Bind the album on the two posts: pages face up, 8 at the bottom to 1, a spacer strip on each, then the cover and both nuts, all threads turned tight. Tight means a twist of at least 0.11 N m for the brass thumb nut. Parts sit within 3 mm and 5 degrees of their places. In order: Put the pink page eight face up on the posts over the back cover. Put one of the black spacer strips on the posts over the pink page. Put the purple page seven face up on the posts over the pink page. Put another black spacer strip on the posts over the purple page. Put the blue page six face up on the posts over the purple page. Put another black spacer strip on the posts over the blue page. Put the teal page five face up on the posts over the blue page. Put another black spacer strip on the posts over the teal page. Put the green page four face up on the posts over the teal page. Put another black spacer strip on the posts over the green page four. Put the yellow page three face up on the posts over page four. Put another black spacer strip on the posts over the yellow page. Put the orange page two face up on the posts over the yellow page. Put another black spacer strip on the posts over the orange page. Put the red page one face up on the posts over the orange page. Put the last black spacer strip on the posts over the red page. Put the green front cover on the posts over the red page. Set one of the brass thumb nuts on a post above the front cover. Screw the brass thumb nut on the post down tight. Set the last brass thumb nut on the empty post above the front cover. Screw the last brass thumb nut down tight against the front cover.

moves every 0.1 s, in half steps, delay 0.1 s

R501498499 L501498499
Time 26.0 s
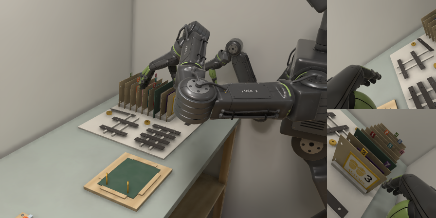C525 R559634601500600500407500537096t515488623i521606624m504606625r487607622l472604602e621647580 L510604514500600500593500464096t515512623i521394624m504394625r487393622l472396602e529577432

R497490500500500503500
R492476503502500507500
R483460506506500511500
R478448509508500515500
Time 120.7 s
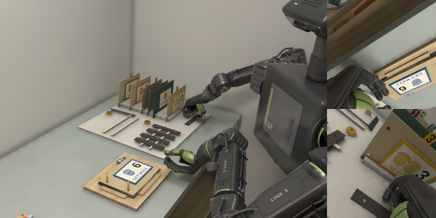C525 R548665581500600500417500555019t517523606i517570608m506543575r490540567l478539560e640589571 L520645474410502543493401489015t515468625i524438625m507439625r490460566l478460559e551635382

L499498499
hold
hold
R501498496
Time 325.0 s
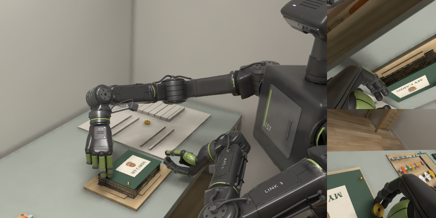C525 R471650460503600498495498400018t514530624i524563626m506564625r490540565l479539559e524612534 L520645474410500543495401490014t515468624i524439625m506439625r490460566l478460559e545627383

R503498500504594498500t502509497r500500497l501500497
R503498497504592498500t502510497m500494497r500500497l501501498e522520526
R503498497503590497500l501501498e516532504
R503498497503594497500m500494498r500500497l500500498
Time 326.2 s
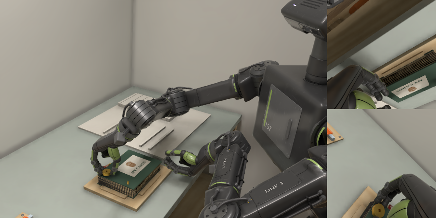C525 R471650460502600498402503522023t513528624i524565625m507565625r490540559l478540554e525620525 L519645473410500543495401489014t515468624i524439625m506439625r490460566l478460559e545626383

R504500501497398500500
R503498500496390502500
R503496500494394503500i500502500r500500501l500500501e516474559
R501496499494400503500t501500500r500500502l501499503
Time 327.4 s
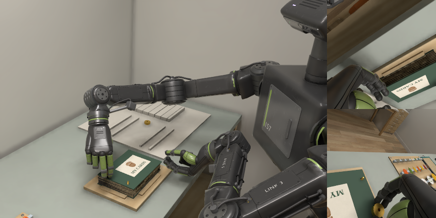C525 R471650460504600498530497405020t515528624i524563626m507563625r491540566l479539560e521610524 L519645474410500543495401490014t515468624i524439625m506439625r490460566l478460559e545626383

Rt500505499i499498499m500499499r499500500l500500499
R503498500t500511497i499496498m500497498r500500497l500500497
Rt500513496i499495498m500495498l501500497
R501498499501508501500r500500497
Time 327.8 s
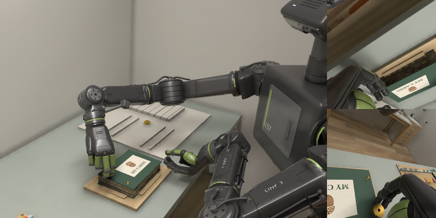C525 R471650460503600497537496407018t515530624i524563625m506563624r490540563l479539557e520610522 L519645474410500543495401490014t515468624i524439625m506439625r490460566l478460559e545626383

R501498499503536500500t500511497i499495499r500500497l501501498
R503498500504566498500l500500498
R503498500503584497500r500500497l500500498e529512571
R503498500503592497500r500500497l500500498
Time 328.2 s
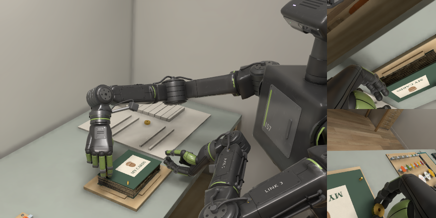C525 R471650460503600498495498400018t514530624i524562625m506563625r491540560l479539555e524612533 L520645474410500543495401490014t515468624i524439625m506439625r490460566l478460559e545626383

R504498498504592498500
R503498497504590498500r500501498l500501498e518510531
R503498497503592497500
R501498499503594497500
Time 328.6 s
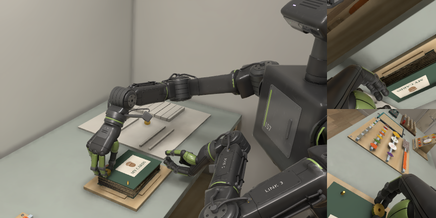C525 R471650460503600498433500426018t514530624i524562625m506563625r491541558l479540552e528614541 L519645474410500543495401490014t515468624i524439625m506439625r490460566l478460559e545627383

R501500499503598497500t502511497m500494498r499501499l500501499
R501500499506604497500
R501498499506612497500t502510497m500495498
R501498499506608497500t501505499i500498499m500498499
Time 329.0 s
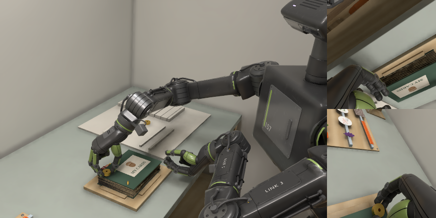C525 R471650460503600497400503493018t514530624i524562625m506563625r490541557l478541552e526617532 L519645474410500543495401490014t515468624i524439625m506439625r490460566l478460559e545627383

R503498500504592498500t499500500i500501500m500501500r501500500l500499500
R503498500504540498500t500498500i500503500m500503500
R503498500501476499500
R501500501497424500500e515488563
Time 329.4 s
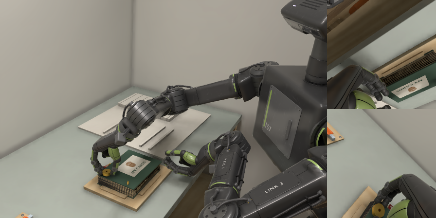C525 R471650460503600498403503522022t514528624i524565625m506565624r491541557l478540552e524618525 L519645473410500543495401489014t515468624i524439625m506439625r490460566l478460559e545627383

R501500501496396502500
R503496500494392503500
R504496498494398503500e516476553
R503496497494404503500
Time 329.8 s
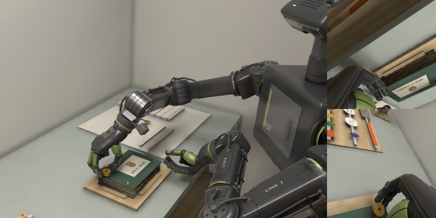C525 R471650461503600499414502448023t514528624i524566625m506566624r491541557l478540552e528614540 L519645474410500543495401490014t515468624i524439625m506439625r490460566l478460559e545626383

R500496497494408503500
R500496497494410503500
R500494500494410503500
R501496499496406502500i500501500r499499502l501500502
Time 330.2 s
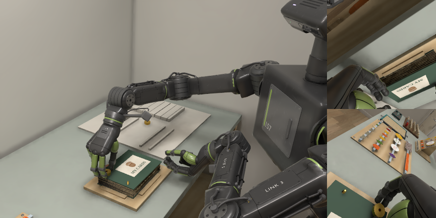C525 R471650461503600498465499406023t514528624i524565625m506566624r491541557l478540552e527612539 L519645474410500543495401490014t515468624i524439625m506439625r490460566l478460559e545626383

R501496499496406502500t501505500i500496500m500497501r499499509l501499508
R503496497494412503500
R503496497496428504500i500496500m500496500l500499505
R503498497500486503500t500502499i500499499m500500499
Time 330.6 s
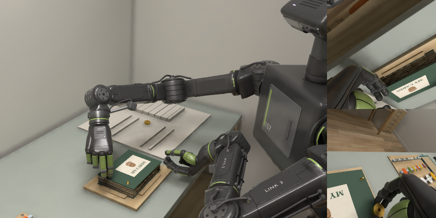C525 R471650460503600497527496404019t515529625i524563626m506563625r490540565l479539559e521610526 L519645474410500543495401490014t515468624i524439625m506439625r490460566l478460559e545626383

R503498497503546500500t500507498i499498499m500498499r500500499l500500499
R503498503504580498500t500513496i499496498m500497498r500500497l501500497e526508568
R503498500504590498500i499496499
R503498500503592497500i499494499m500495498r500500497l501501497
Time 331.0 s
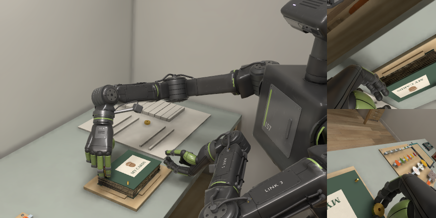C525 R471650461503600498479499402018t514531624i524564625m506564625r490540563l479539557e526611537 L520645474410500543495401490014t515468624i524439625m506439625r490460566l478460559e545626383

R503498497503590497500r500500497e522520529
R503498497504592498500l500500498e516532507
R503498497504594498500r500500497l500500498
R501498499504596498500
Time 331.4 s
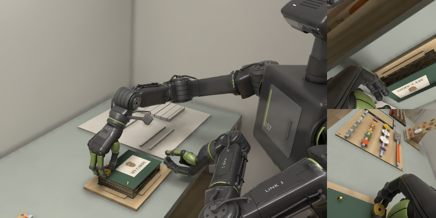C525 R471650460503600498422501437018t514531624i524563625m507564625r490540560l479540554e529616540 L519645474410500543495401490014t515468624i524439625m506439625r490460566l478460559e545626383

R501498499504602498500t502510497r500501497l500501498
R501498499506612497500
R501498499506608497500t501505499i499497499m500497499r500500499
R501498499504594498500t499500500i499500500m500501500r500499501l500499501
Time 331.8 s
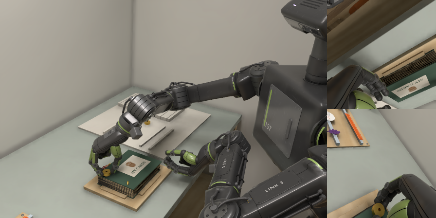C525 R471650460503600498401503511018t514530624i524563625m507564625r490541558l479541552e525619527 L519645474410500543495401490014t515468624i524439625m506439625r490460566l478460559e545626383

Rt500498500i500502500m500503500
R503498500500482500500i500503500r500500501e501492517
R501500501497428500500
R503498503496398502500i500501500m500499500
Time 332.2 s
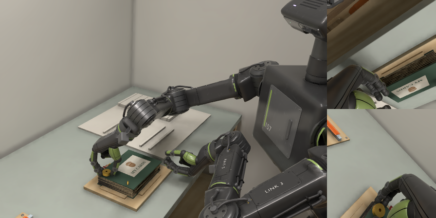C525 R471650460503600498400503508023t514528624i524566625m507567625r490540559l478540554e525619528 L519645473410500543495401489014t515468624i524439625m506439625r490460566l478460559e545626383

R503496500496390502500m500499500
R503496500494392503500i500501500r500500501e516474559
R501496499494400503500
R501496499494404503500
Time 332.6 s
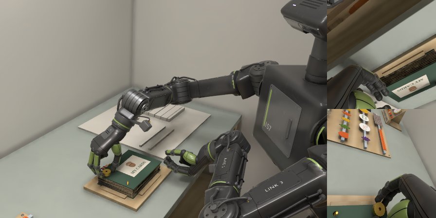C525 R471650461504600499424502435023t514528624i524567625m507566625r490540560l478540554e528614540 L519645474410500543495401490014t515468624i524439625m506439625r490460566l478460559e545626383

R501496496494408503500
R501494499494410503500
R501496499494406503500
R500496500494406503500t501503501i500495500m500496501r500500506l501500506
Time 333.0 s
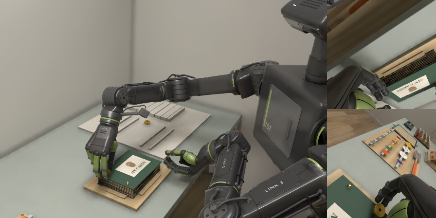C525 R471650461503600498483499401023t514528624i524567625m507566625r490540560l478540554e525613536 L519645474410500543495401490014t515468624i524439625m506439625r490460566l478460559e545626383

R501498499494412503500
R503496497496422504500t501504500i500495500m500501500
R504496498499454501500t500503499i500499499m500499499l500500501
R503496497500484500500t500508497i499498499m500497498r500500499l500500499
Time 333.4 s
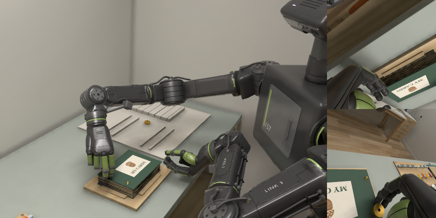C525 R471650460504600497535496406020t515529625i524563626m507565625r490540566l479539559e520610523 L519645474410500543495401489014t515468624i524439625m506439625r490460566l478460559e545626383

R501498499t500512496i499497498m499494498r500500497l500500497
Rt500509498m500496499
R501496499501506501500i500497499r500500497l501500497
R501496499503532500500m500496499r500500497
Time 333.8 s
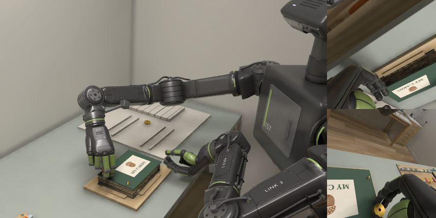C525 R471650460504600497535496406019t515530624i524563625m507564625r490540563l479539556e520610522 L519645474410500543495401490014t515468624i524439625m506439625r490460566l478460559e545626383

R501498499503564500500l501501498e523514563
R503498500503582500500t499508498r500500497l500500498
R503498500504590498500
R504498498503594497500t500508497r500501497l500500498
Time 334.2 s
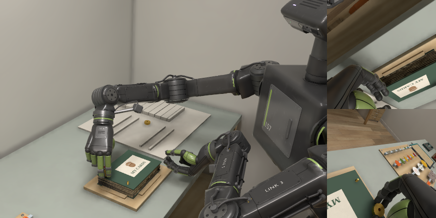C525 R471650460503600498480499402018t514530624i524563625m506564625r491540559l479540554e526613536 L520645474410500543495401490014t515468624i524439625m506439625r490460566l478460559e545626383

R503498497503596497500t500509497i499496499m500495498l500501498e524526527
R501498499503594497500t501511497m500494498
R501498499503596497500i499495499r499501499l500501499
R501498499506598497500i499496499l500501499
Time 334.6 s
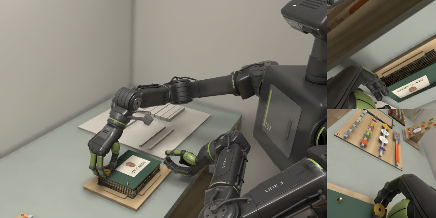C525 R471650460503600498421501438018t514531624i524563625m507564625r490541557l479541552e529617540 L519645474410500543495401490014t515468624i524439625m506439625r490460566l478460559e545626383

R501498499506604497500r499501499
R500498500506612497500r500501499
R500498500504608498500t500505499i500498500m500497499
R501498501504594498500t499500500i500501500m500501500r500500501
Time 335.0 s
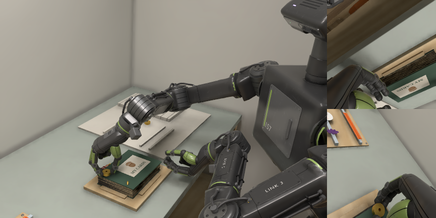C525 R471650460503600497401503512018t514530624i524563625m507564625r490542556l478541551e525620527 L519645474410500543495401489014t515468624i524439625m506439625r490460566l478460559e545626383

R503498500504542498500t500498500i500503500m500503500r500499501
R503498500500474500500
R503498503497422500500
R503498503496396502500
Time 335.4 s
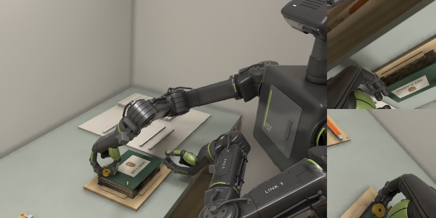C525 R471650460504600498400504506023t514528624i524566625m507566625r490541557l478541551e526620528 L519645473410500543495401489014t515468624i524439625m506439625r490460566l478460559e545626383

R503496500494390503500t500499500r500500502l500498502
R503496497494394503500e515474558
R503496497494400503500
R501496499494404503500r500500502l501500501
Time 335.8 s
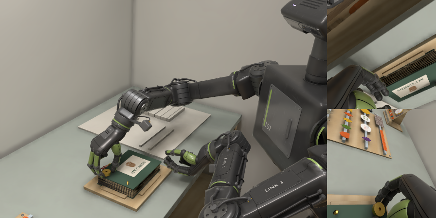C525 R471650460504600499425502434024t514527624i524566625m507567625r490541559l478540553e529616540 L519645474410500543495401490014t515468624i524439625m506439625r490460566l478460559e545626383

R501496499494408503500l501500501
R500496497494408503500
R501496499494406503500
R501496499494404503500t501505500i500496500m500495500r500499506l500499506
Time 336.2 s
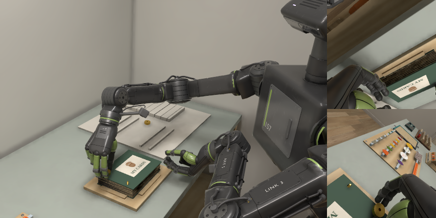C525 R471650461503600498485499401024t514527624i524566625m507567625r490541560l479540554e526614535 L519645474410500543495401490014t515468624i524439625m506439625r490460566l478460559e545626383

R503496497494410503500
R503496497496436502500t501505500i500496500m500495500l500500504
R503496497500498500500t500503499i499500500m500499499
R503498500504556501500t499509497i499499499m500498498r500501498l500501499
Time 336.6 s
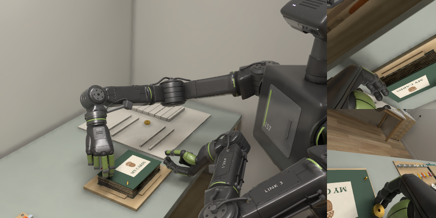C525 R471650460504600497524496403020t516528625i524563625m507563626r490540566l479539559e522612525 L519645473410500543495401489014t515468624i524439625m506439625r490460566l478460559e545626383

R503498503506586500500t500514496i499497499m499497498r500500497l501500497e529510574
R503498500504594498500i499495498m499495498r500500497l501500497
R503498497503596497500t502511497m499493498r500500497l501501497e526512546
R503498497503596497500r500500497l501500498
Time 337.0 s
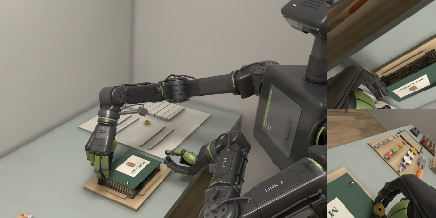C525 R471650461503600498458500409018t514531624i523564625m506564625r490540563l479539556e528614539 L520645474410500543495401490014t515468624i524439625m506439625r490460566l478460559e545626383

R503498497503596497500r500500497l500500498
R501498499504598498500r500500497l500500498
R501498499504598498500
R501498499504606498500r500501497l500501498
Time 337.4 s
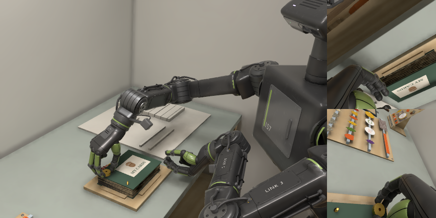C525 R471650460503600498409502459018t514531624i523564625m506564625r490540559l479540554e528616538 L519645474410500543495401490014t515468624i524439625m506439625r490460566l478460559e545626383

R501498499506612497500t502509497i500496499m500495498
R500498500506604497500t500503499i500498499m500498499r499500500l501500500
R501498501504582498500t500499500i500501500m500501500r500499502l500499501
R503496500501522499500t500498500i499503500m500503500
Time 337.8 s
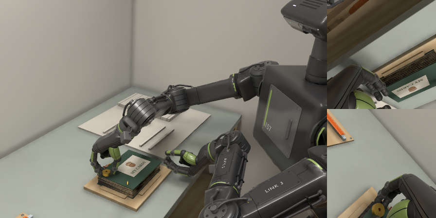C525 R471650460503600498405503531019t514529624i524564624m506564625r490540559l479540553e524619523 L519645473410500543495401489014t515468624i524439625m506439625r490460566l478460559e545626383

R501496499499458501500
R501498501497412503500i500501500
R504498501496392502500i500498500e523484581
R503498500496390502500
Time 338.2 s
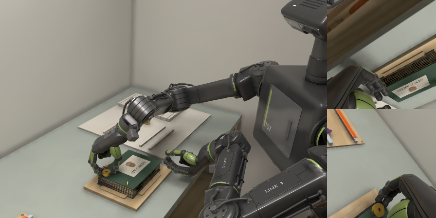C525 R471650460504600499402503479023t514528624i523566625m506566625r491540560l478539554e527618534 L520645474410500543495401490014t515468624i524439625m506439625r490460566l478460559e545626383

R503498497494396503500i500498500l500500501e513472550
R503496497494402503500t500499500
R501494499494406503500i500498500
R501496499493408502500
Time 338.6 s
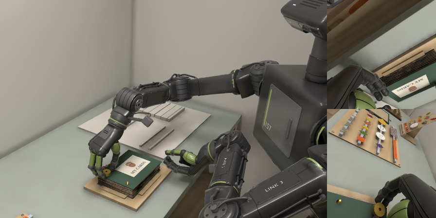C525 R471650460503600499442501418023t514528624i524565625m506566625r491540560l478539554e528613541 L519645474410500543495401490014t515468624i524439625m506439625r490460566l478460559e545626383

R501496499493408502500
R501496499494408503500
R500496497496408504500t501504500i500501500m501496500r500500506l501500505
R501498499496414504500
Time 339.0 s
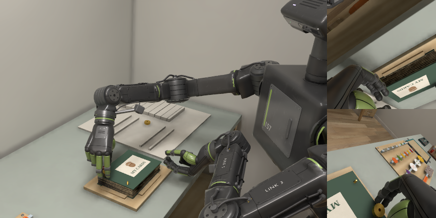C525 R471650460503600498507498400022t514528624i524565625m506566625r491540561l478539556e523612531 L519645474410500543495401490014t515468624i524439625m506439625r490460566l478460559e545626383

R503496497496434502500t501504500m500496500
R503496497499466501500t500501500m499500500
Rt500506499i500498500m500498499r499501500l500500499
Rt500511497i500495499m500497498r500500497l500500497
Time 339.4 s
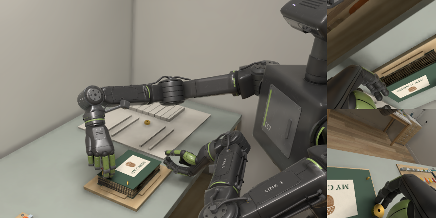C525 R471650460503600497537496407021t516529625i524565625m506563625r490540566l479539559e520610522 L519645474410500543495401490014t515468624i524439625m506439625r490460566l478460559e545626383

Rt499507498i500498499m500498499
R501498499501516499500t499505499i500499500r500500497l501500497
R503498497501546499500t499505498m500497499r500500497
R504498498503572500500t499507498i499498500r500500497l500501498
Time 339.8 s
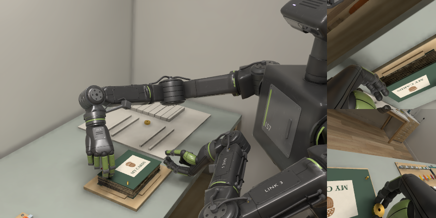C525 R471650460503600498521497402019t515530624i524564625m506563625r490540562l479539556e522611527 L519645474410500543495401489014t515468624i524439625m506439625r490460566l478460559e545626383

R506498500504586498500r500500497l500500498e529510571
R503498500504592498500t501508498i499497499m500496499r500500497l500500498
R503498497503592497500r500501498l500501498e525516540
R503498497503594497500t502509498i500496499m500495498r500501498l500501498e520530516
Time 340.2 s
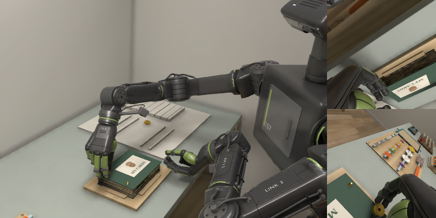C525 R471650460503600498457500410018t514531624i523564625m506564625r491540558l479540553e528614539 L520645474410500543495401490014t515468624i524439625m506439625r490460566l478460559e545626383

R501498499503596497500t502510497i500496499m500494498
R503498500503598497500t502511497r499501499l500501499
R503498500506600497500i499496499l500501499
R501498499506606497500i499495499r499501499
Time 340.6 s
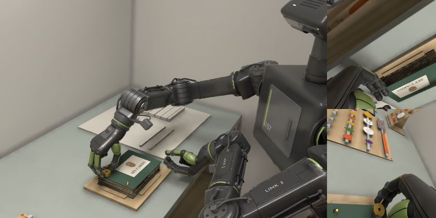C525 R471650460503600497408502461018t514531624i524564625m506563625r490541557l478542551e528618537 L519645474410500543495401490014t515468624i524439625m506439625r490460566l478460559e545626383

R501498499506612497500t501508498i499496499m500495498
R501498499506602497500t500503500i500499500m500499500
R501498499504578498500t500499500i500501500m500501500r500500501
R503498500503514500500t500499500i500503500m500503500
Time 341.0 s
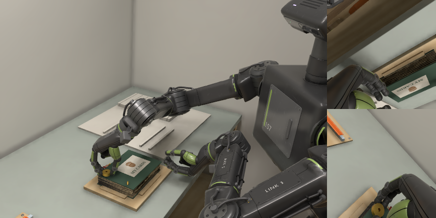C525 R471650460503600497405503531020t514529624i524564625m506564625r490542556l478542551e524621522 L519645473410500543495401489014t515468624i524439625m506439625r490460566l478460559e545626383

R501498501500452500500i500502500m500502500
R503498503497410500500
R504498501496392502500e521484580
R503498500494392503500t500500499
